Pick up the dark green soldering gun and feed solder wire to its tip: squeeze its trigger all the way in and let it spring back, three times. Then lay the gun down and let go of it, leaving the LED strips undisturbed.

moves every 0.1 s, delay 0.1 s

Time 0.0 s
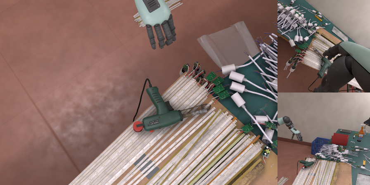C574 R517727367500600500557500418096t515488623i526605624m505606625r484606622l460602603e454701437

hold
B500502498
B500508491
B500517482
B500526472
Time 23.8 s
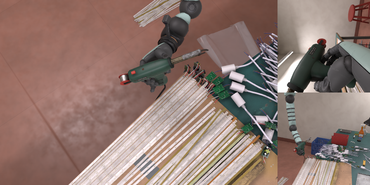C574 R516742334516442420411526463042t514515624i523575626m505569625r488564621l464584610e546722448

Rt502513498i500490498m500499499r500502501l497504499
Rt502509499i500492499m500500499l497503499
Rt501507499i500493499m500501500l497502499
Rt501507499r500501500l498501500
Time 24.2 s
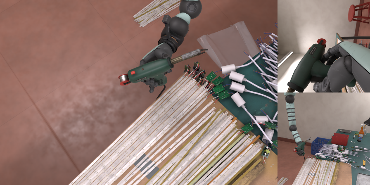C574 R516742334516442420411526463046t515513624i523577625m505571625r488565622l463588609e546722448

Rt501507500i500493500l499501500
Ri500494500l499501500
Rt501508500m500501500l499500500
Rt501508500
Ri500494499m500499500l500499500
Rt501507500m500499500l499500500
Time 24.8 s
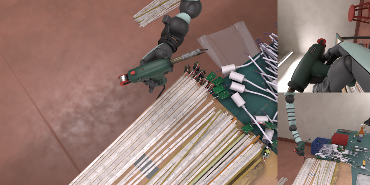C574 R516742334516442420411526463051t515509624i523578626m505573626r488566622l463590609e546722448

Rl500499500
Rl500498501
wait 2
Rl499500500
hold
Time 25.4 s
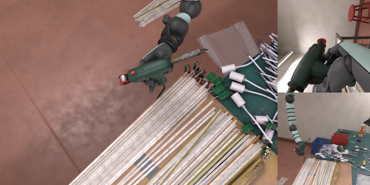C574 R516742334516442420411526463052t515508625i523578626m505572626r488566622l463588609e546722448

Rt500507500
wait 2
Rt500506500i500496500
Rt500502500i500499500
Rt501500500i500501500m500501500
Rt500501500i500499500
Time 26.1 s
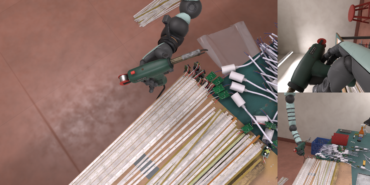C574 R516742334516442420411526463053t514507625i523578626m505572626r488566622l463589609e546722448

Ri500499500
Ri500499500
Rm500499500
Rt501501500m500497500r500498500
R500501499503499501500m500494500r500495500
R500502499505499502500m500497500
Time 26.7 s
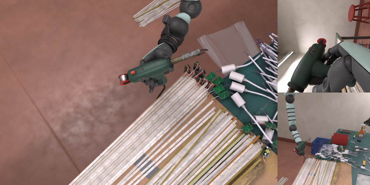C574 R516742334517442420411526462054t515506624i523578626m505572626r488565622l463589609e546722448

R499504500507499503500t500506500i500497500m500500499r500505500
R500504498509498505500t500511500i500496499
R500506498513497506500m500500499
R500508497515497507500i500495500m500498500r500501500
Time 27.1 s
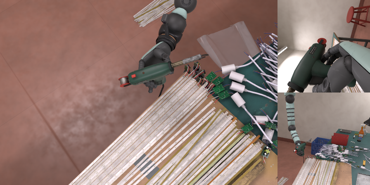C574 R516745333522454414410526464053t514507624i523578625m505571625r487568622l463589609e545724454

R501508497516497508500i500494500m500497500r500499500
R501507496516496508500
R500508497516496508500m500498499
R500508497516497508500
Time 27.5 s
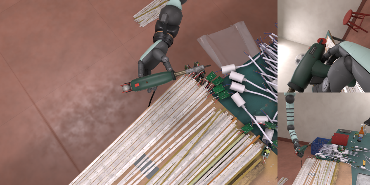C574 R517750332530479407410525465051t514508624i523577626m505570626r487568622l463589609e545725462

R500507496516497508500
R500507496516497508500
R500508496516497508500
R501508496516497507500
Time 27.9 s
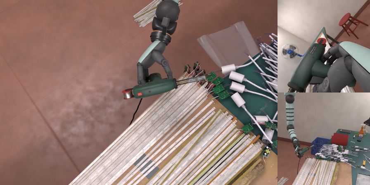C574 R517754330536507407408522467051t514508624i523577626m505570625r487568622l463589609e545725464

R501507495516497508500
R500507495516496508500
R500507495516496508500
R500507495516497508500
